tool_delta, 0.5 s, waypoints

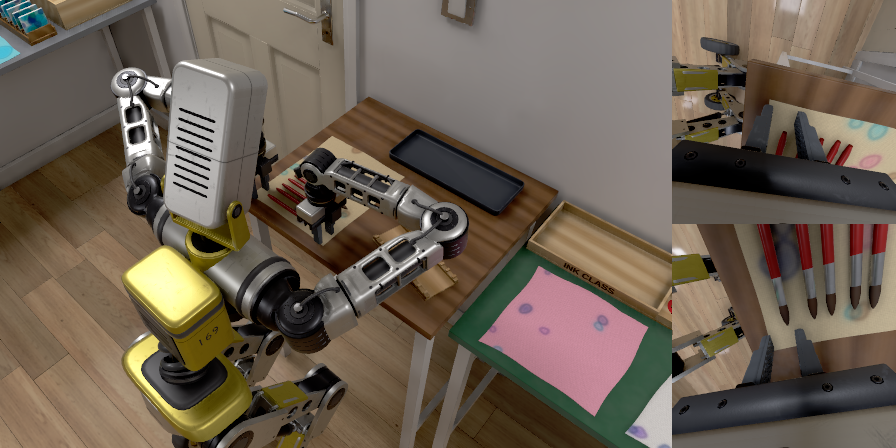R -60 988 843, -1 100 0, 68 1 74, 28. L -222 989 993, 0 100 -1, 68 0 73, 28. Base. Camera 1004, -2 75 66, 100 3 0

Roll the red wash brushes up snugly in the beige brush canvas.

R500499504500500500490 L500499504500500500490 B500500500
